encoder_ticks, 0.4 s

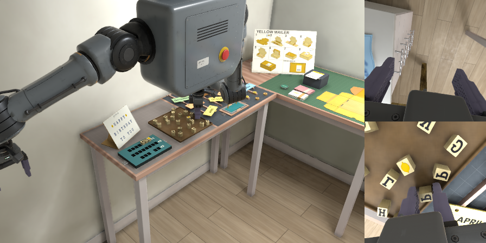R joints -3 10 29 79 -51 -77 -25, 356 -437 30, 0 0 -100, 73 -69 0, 25. L joints 1 75 -21 96 -72 -17 96, 338 526 185, 0 0 -100, 0 -100 0, 94. Torso joints 746. Base. Camera -710 743 977, 60 -60 -53, -71 -71 0
2017,2161,2381,2950,1463,1171,1761,25,2064,2903,1810,3135,1229,1858,3139,94,746,0,0,2048

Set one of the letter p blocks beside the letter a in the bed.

2019,2155,2390,2958,1454,1162,1762,0,2064,2903,1810,3135,1229,1858,3139,94,746,0,0,2048
